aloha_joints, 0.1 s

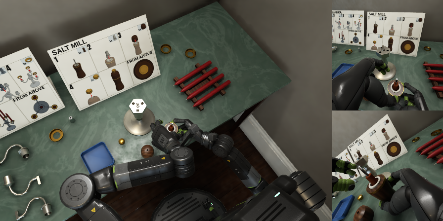R joints -5 10 -12 124 -151 42 -121, 436 -54 61, 32 88 -34, 94 -34 0, 38, tips 15 20 124, 23 72 125, 6 73 125, -10 43 56, -22 42 51. L joints 87 20 -88 128 36 -100 143, 422 -31 166, 29 -49 -82, -87 -50 -1, 66, tips 15 -6 124, 24 -87 126, 6 -87 126, -10 -41 66, -21 -39 60. Torso joints 274. Base. Camera 170 187 1055, 33 -25 -91, -50 -86 6
[1.527, 0.354, -1.541, 2.227, 0.635, -1.737, 2.498, 0.69, 0.015, -0.006, 0.124, 0.024, -0.087, 0.126, 0.006, -0.087, 0.126, -0.010, -0.041, 0.066, -0.021, -0.039, 0.060, -0.082, 0.182, -0.217, 2.165, -2.633, 0.727, -2.115, 0.39, 0.015, 0.020, 0.124, 0.023, 0.072, 0.125, 0.006, 0.073, 0.125, -0.010, 0.043, 0.056, -0.022, 0.042, 0.051, 0.274, 0.000, 0.000, 0.000]

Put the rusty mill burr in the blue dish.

[1.522, 0.352, -1.547, 2.221, 0.627, -1.732, 2.499, 0.68, 0.015, -0.007, 0.124, 0.024, -0.086, 0.126, 0.006, -0.086, 0.126, -0.010, -0.041, 0.066, -0.021, -0.039, 0.060, -0.083, 0.183, -0.216, 2.165, -2.631, 0.726, -2.115, 0.24, 0.018, 0.055, 0.112, 0.021, 0.053, 0.119, 0.005, 0.057, 0.120, -0.011, 0.042, 0.056, -0.022, 0.042, 0.051, 0.274, 0.000, 0.000, 0.000]
